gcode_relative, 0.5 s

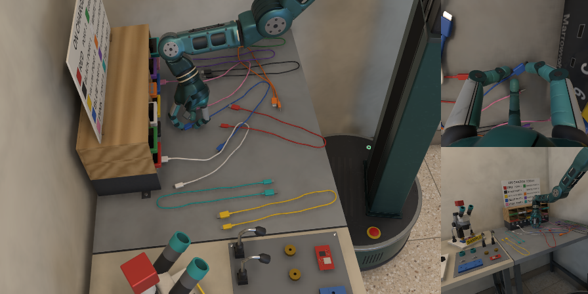R 520 188 21, 12 3 -99, 87 -48 9, 28, tips 0 -18 153, 27 15 153, -15 9 153. Base. Camera 245 1081 1058, 13 -61 -78, -99 -14 -6

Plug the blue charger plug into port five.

G91 G1 X-0.2 Y0.3 Z-3.8 A-0.4 B0.5 C0.0 S27.5
M100 (index) 0.1 0.1 -1.0
